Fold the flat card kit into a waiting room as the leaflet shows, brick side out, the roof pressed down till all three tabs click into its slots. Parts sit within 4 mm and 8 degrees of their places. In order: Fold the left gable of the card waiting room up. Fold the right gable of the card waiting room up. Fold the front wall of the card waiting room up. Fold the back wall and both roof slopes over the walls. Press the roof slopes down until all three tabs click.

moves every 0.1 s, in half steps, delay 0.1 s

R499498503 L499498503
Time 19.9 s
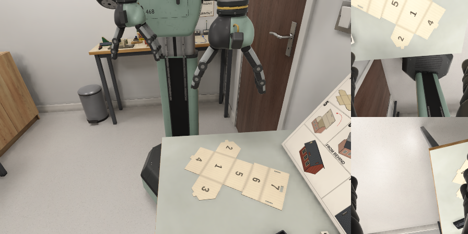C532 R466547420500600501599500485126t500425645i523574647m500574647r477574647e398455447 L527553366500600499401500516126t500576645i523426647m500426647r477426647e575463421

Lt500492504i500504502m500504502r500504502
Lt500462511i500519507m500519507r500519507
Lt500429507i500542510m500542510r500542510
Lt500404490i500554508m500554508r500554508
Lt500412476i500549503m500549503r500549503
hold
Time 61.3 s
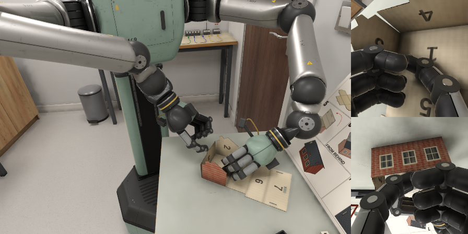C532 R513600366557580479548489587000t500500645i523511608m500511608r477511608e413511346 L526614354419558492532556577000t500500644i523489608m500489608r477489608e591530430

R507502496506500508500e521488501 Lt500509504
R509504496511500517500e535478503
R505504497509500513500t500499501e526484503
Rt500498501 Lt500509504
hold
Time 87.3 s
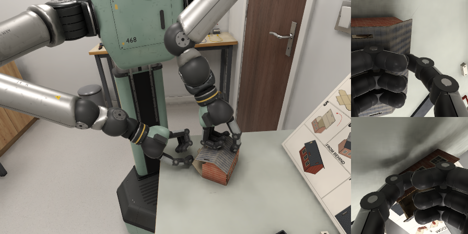C532 R502610366581558503537445575000t500500645i523511608m500511608r477511608e377530354 L531599362541588477576453456000t500501646i523489608m500489608r477490607e550488405

R490498471530518485500e479514512
R495498485520512490500 Lm500499501
R500500496
Lm500499501r500498501
L499502503
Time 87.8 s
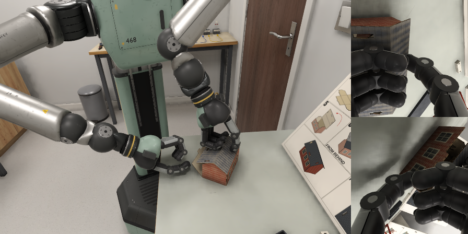C532 R500610360587549505538427556000t500500645i523511608m500511608r477511608e373533357 L531599362545585474574448457000t500500645i523489608m500489608r477490608e546487404

R503500501499500498500
R513502498504496494500
R524502495509490491500 L499504503
R525500492511490490500 L499504503
R521498492511492490500 L497504504
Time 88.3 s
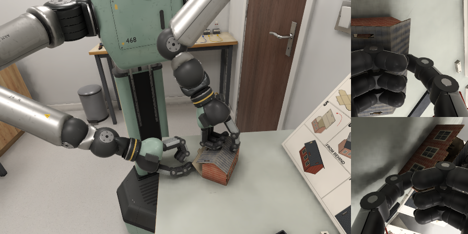C532 R502610359588546510533423555000t500500645i523511608m500511608r477511608e375534356 L531599362545585474574448457000t500500645i523489608m500489608r477489608e546487403

R517494494512494492500
R515492495512494492500
R513492494510494493500 L499504503499498498500
R513494494510496493500 L499504503497498495500
R513496496508498494500 L497504504493500490500e456498488
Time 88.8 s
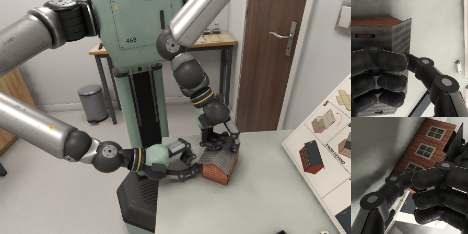C532 R507609357591537520524416548000t500500645i523511608m500511608r477511608e379537354 L531599362546585474574447458000t500501645i523489608m500489608r477489608e545487403

R510498497t500501499 L495504503490500485500r500500501e437492486
R506498499502500499500 L496504504490498485500t500498499r500501500
R505498502502500499500 L496504504490498485500i500499502
L497504504493500490500t500497498r500501499
L497504504496500496500
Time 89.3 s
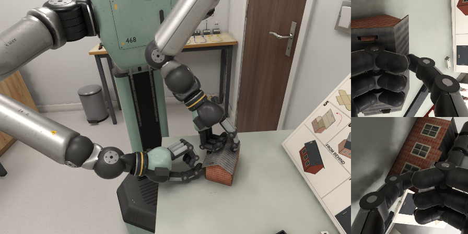C532 R508609356591533523521413544000t500500645i523511608m500511608r477511608e381539354 L531599362556576468566435462000t500502646i523490607m500489608r477489609e532487400

L499506503t500496498
hold
Li500498503
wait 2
R499500503495498503500
R496500506492496506500 Lt500496498
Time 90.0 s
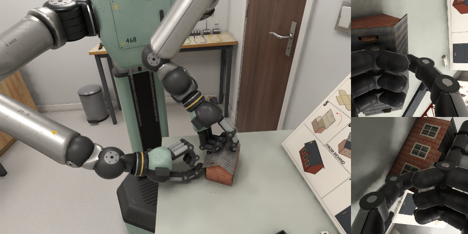C532 R509609356592533523521413544000t500500645i523511608m500511608r477511608e381539354 L531599362558574467564433463000t500501645i523490607m500489608r477489608e530488400

R497500508490496507500t500500501 L499506503499498503500i500497503e497502499
R497500508492496506500 L499506503501498506500
R498500505495496503500 L499506503505500511500
L501504502508500516500i500497503
L501504502511498522500
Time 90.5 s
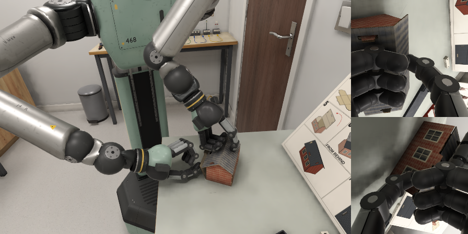C532 R508609357589539524522417551000t500500645i523511608m500511608r477511608e381536353 L531599362554578470568438461000t500500645i523489609m500489609r477489608e535486401

L499504503512498523500m500500499
L497502504508500516500i500500499
Rt500500499 Li500501498
L496504504500500504500t500496499i500502498
hold
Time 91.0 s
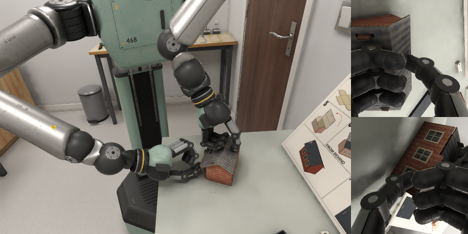C532 R508609357589539524522417552000t500500645i523511608m500511608r477511608e381536353 L532599362545586475574448457000t500500645i523487610m500489608r477489608e543484404

L497504504
hold
hold
Rt500500501
R504500503
hold
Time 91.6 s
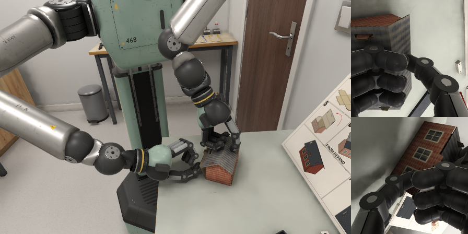C532 R508609357589539524522417552000t500500645i523511608m500511608r477511608e381536353 L531599362545586474574449457000t500500645i523489609m500489608r477489608e544484404

hold
R501498502
Rt500499500
R495498498499498503500
R482500491500492504500
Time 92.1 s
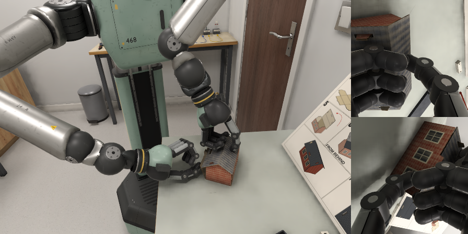C532 R507609357589539524523417552000t500500645i523511608m500511608r477511608e381536353 L531599362544586474574449457000t500500645i523489609m500489608r477489608e544484404

R476500487501488506500
R481498485501486506500
R491498482502484508500
R501498479505484511500t500501500e539478483
R510496479508484512500
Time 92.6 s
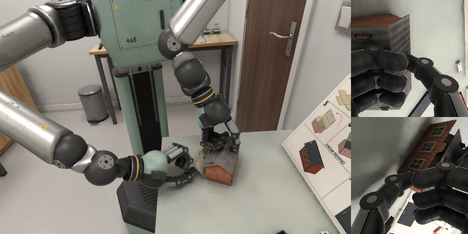C532 R503610353583544535521418553000t500499645i523511608m500511608r477511608e382532352 L531599362545586474574449457000t500500645i523489609m500489608r477489608e544484404

R515494481509482513500
R519494488508482512500 Lt500498499
R521494498509484509500
R521494507509486509500
R518492513505488506500
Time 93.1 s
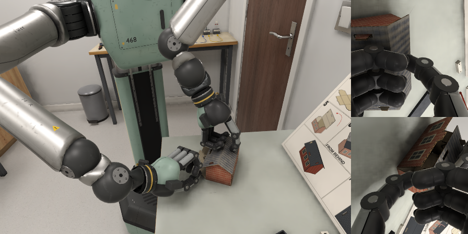C532 R507609350571548551521416549000t500500645i523511608m500511608r477511608e396528348 L531599362544586474574449457000t500499645i523489609m500489608r477489608e544484404

R513492513502490504500
R506492508501496502500
R504492503
R501490502
R501490502 L497506504
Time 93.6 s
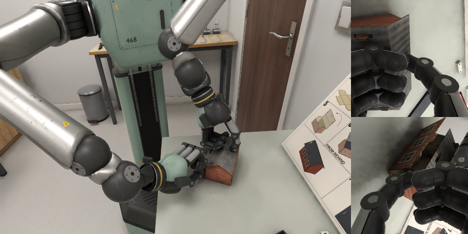C532 R509607351567549556521415549000t500500645i523511608m500511608r477511608e401527347 L531599362544586474574449457000t500499645i523489609m500489608r477489608e544484404

R501492502t500500499 L497508504t500499499
R501492502
R501492502 L497510504
R503492501t500502498 L497510504t500498500
Rt500503498
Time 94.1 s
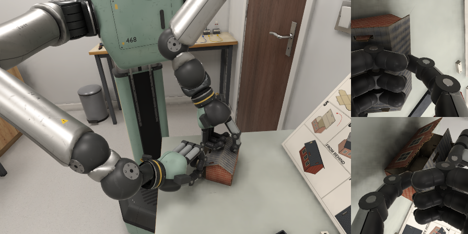C532 R509605352567549556521415549000t500498646i523511608m500511608r477511608e401526347 L532599362545586474574449457000t500501645i523489609m500489608r477489608e544484404

R501496502 L497510504
Rt500503499
R501498502 Lt500496499
Li500499501
hold
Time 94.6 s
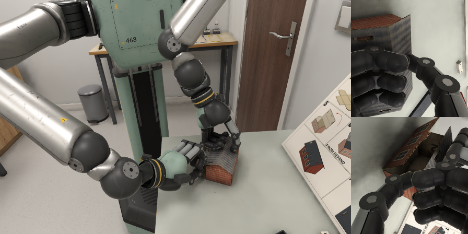C532 R509605351567549556521415549000t500500644i523511608m500511608r477511608e401526347 L531599362544586475574449457000t500501645i523490607m500489608r477489608e544484404

Rt500502500
Lt500495499m500500501
R497500499499502498500
R491502491496506497500t500501500 Li500499502
R484504490493510495500
R480508496492512493500 L497510504502498504500m500501500
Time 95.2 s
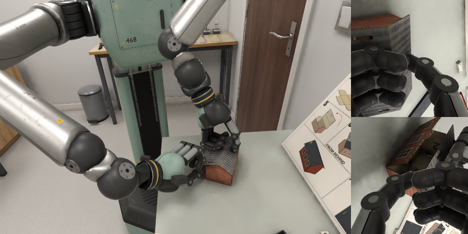C532 R508605350570548553521416550000t500501645i523511608m500511608r477511608e399526347 L531599362544586474574449457000t500500646i523489608m500489609r477489608e544484404

R475512503489516492500t500499500 L497510504504498507500t500495498
R473512509486520489500 L499510503505500511500
R475514517486524489500 L497510504505500511500
R484512526488524490500 L497510504504500509500
R495508529489520492500e465514515 L497510504504500507500
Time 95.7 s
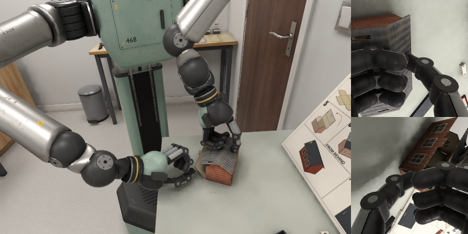C532 R502609352582547534523420555000t500501645i523511608m500511608r477511608e384529351 L532599362540589477577454456000t500500646i523488609m500489608r477489608e547484405

R505504529493516495500e484510508 Lt500495497
R517504525496512496500 Li500500499
R525506519498506496500
R525500510502502495500
R521496501506498495500
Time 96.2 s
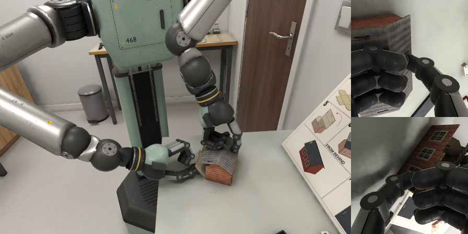C532 R505610357587544522525421556000t500500645i523511608m500511608r477511608e380533353 L532599362539589478578455455000t500500645i523489608m500489608r477489608e549484406

R515492495510496493500
R513492496513494494500
R513496496511494495500 Li500501500
R513496496509496496500
R510498497507498496500
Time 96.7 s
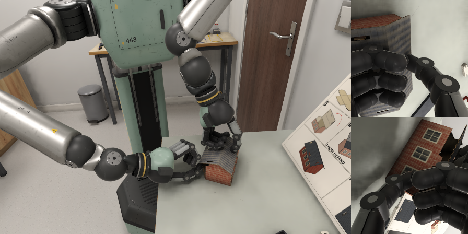C532 R509609356589536530518414548000t500500645i523511608m500511608r477511608e384537352 L532599361539589478578455455000t500500645i523489608m500489608r477489608e549484406

R508498498504498496500t500499500 Lt500494498
hold
R504498500502500499500
hold
hold
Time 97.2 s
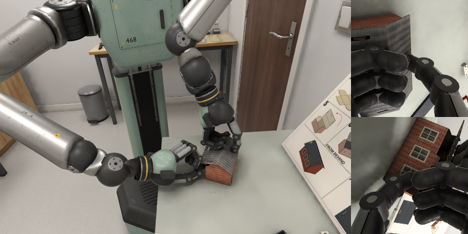C532 R510609356589533532516413546000t500500645i523511608m500511608r477511608e385538352 L532599362539589478577455455000t500500645i523489608m500489608r477489608e549484406

hold
L496510504499498498500t500494497
L496510504496498491500
R503498501t500499501 L494510505495500489500i500499500m500499500
L494510505493500490500
L494510505493500490500
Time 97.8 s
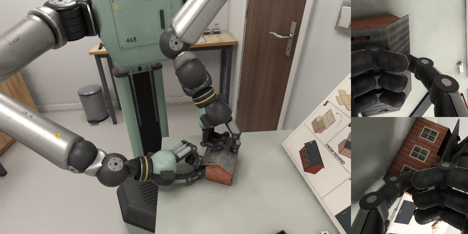C532 R510609356589533532516413546000t500500645i523511608m500511608r477511608e385538352 L532599362544586475575449457000t500499645i523490608m500490608r477489608e544484404

R503498501 L496508504494500492500t500495498
L496508504494498492500i500498502
L496508504494498492500
L496508504496500491500t500496498i500498503
L496508504495500494500
